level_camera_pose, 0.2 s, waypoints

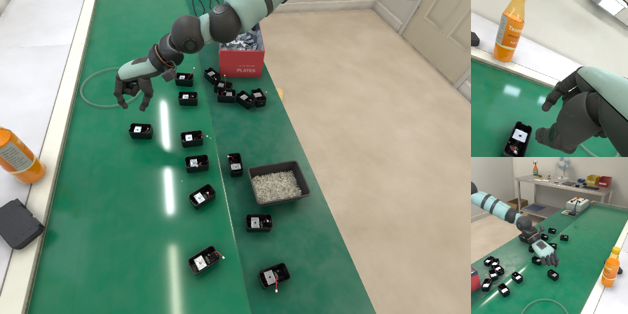R -239 475 500, -21 97 -14, -98 -20 8, 14, tips 15 26 125, 22 67 125, 5 44 74, -11 40 66, -27 38 60. Base. Camera 1331, 4 81 58, 100 -5 0
R440619375479597486402480508014t500500500i500500500m500500500r500500500l500500500 B500500500

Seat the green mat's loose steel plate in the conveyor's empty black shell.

R444614377462590479408461502028t500489500i501511500
